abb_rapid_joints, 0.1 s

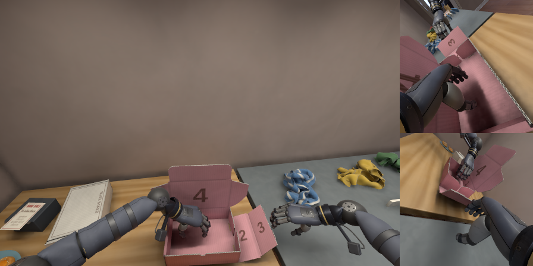R joints -17 58 9 92 113 -63 -84, 411 -402 67, 18 23 -95, 44 85 29, 62, tips 15 8 124, 21 85 125, 3 85 125, -12 86 122, -28 88 109. L joints 54 17 -75 80 83 -58 -47, 474 -66 47, 0 -4 -100, 15 99 -4, 63, tips 15 -8 124, 21 -85 125, 3 -85 125, -13 -86 122, -28 -88 109. Torso joints 747. Base. Head -12 30. Camera 139 -19 684, 85 -18 -50, -21 -98 0
T_ROB_R: MoveAbsJ [-17.1,58.4,9.2,91.6,113.1,-63.1,-84.4], vmax, fine, tool0;
T_ROB_R: g_MoveTo 62.3;
T_ROB_R: Set_thumb [15.0,8.0,124.0];
T_ROB_R: Set_index [20.7,85.3,125.4];
T_ROB_R: Set_middle [3.5,85.4,125.2];
T_ROB_R: Set_ring [-12.3,85.6,121.8];
T_ROB_R: Set_little [-27.7,87.8,109.4];
T_ROB_L: MoveAbsJ [54.2,16.7,-74.9,80.4,83.3,-58.1,-47.2], vmax, fine, tool0;
T_ROB_L: g_MoveTo 62.6;
T_ROB_L: Set_thumb [14.9,-7.8,124.4];
T_ROB_L: Set_index [20.9,-85.5,125.4];
T_ROB_L: Set_middle [3.5,-85.3,124.7];
T_ROB_L: Set_ring [-12.5,-86.0,121.8];
T_ROB_L: Set_little [-27.8,-88.4,109.3];
Set_torso [747.2];
Set_base [0.0,0.0,0.0];
Set_head [-11.9,29.8];

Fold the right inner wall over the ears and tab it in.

T_ROB_R: g_MoveTo 62.1;
T_ROB_R: Set_thumb [14.2,8.6,123.9];
T_ROB_R: Set_index [20.4,84.9,125.2];
T_ROB_R: Set_middle [3.5,84.9,125.2];
T_ROB_R: Set_little [-27.6,87.8,109.4];
T_ROB_L: MoveAbsJ [54.1,16.9,-74.9,80.7,83.2,-58.0,-47.0], vmax, fine, tool0;
T_ROB_L: g_MoveTo 62.4;
T_ROB_L: Set_thumb [15.0,-7.9,124.4];
T_ROB_L: Set_index [20.8,-85.7,125.4];
T_ROB_L: Set_ring [-12.5,-86.5,121.8];
T_ROB_L: Set_little [-28.0,-88.0,109.1];
Set_base [0.1,0.0,0.0];
